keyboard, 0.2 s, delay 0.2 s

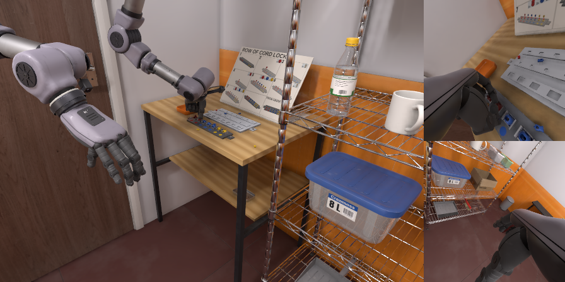R -205 303 478, 0 100 0, 94 0 -35, 96, tips 15 -12 123, 26 105 124, 5 106 125, -16 106 122, -40 102 103. L -59 451 1101, -1 100 0, 34 1 -94, 0, tips 15 -37 109, 21 -52 111, 5 -44 66, -12 -41 59, -27 -38 54. Base. Camera 1273, 0 45 89, 100 1 0

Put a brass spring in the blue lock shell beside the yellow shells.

L> z5 thumb -1 -2 1 middle 0 0 3 ring 0 0 2
